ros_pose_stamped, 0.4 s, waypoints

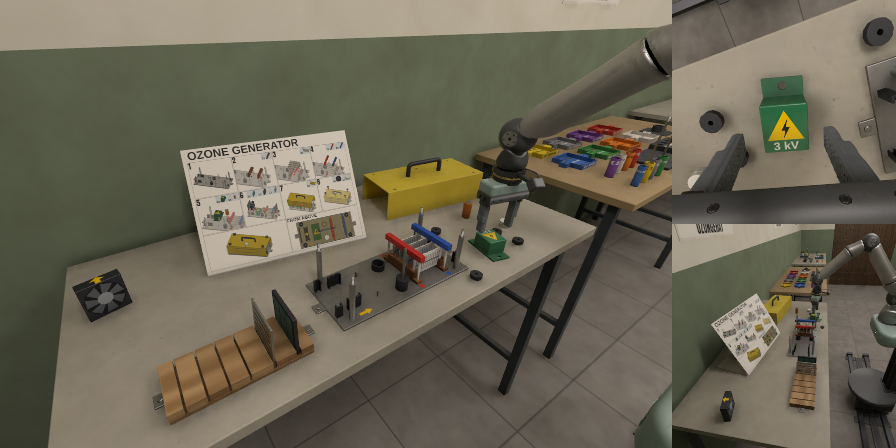R 547 -24 77, 0 0 -100, 24 97 0, 73. Base. Camera 136 697 511, 74 -45 -51, -53 -85 -1
pose: {position: {x: 0.5473, y: -0.0236, z: 0.0770}, orientation: {x: 0.122, y: 0.993, z: 0.001, w: 0.001}}
gripper: {position: 0.0730}
base: {forward: 0.0000, left: 0.0000, turn_left: 0.000}

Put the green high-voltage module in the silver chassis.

pose: {position: {x: 0.5482, y: -0.0227, z: 0.0631}, orientation: {x: 0.126, y: 0.992, z: -0.002, w: -0.002}}
base: {forward: 0.0000, left: 0.0002, turn_left: 0.000}
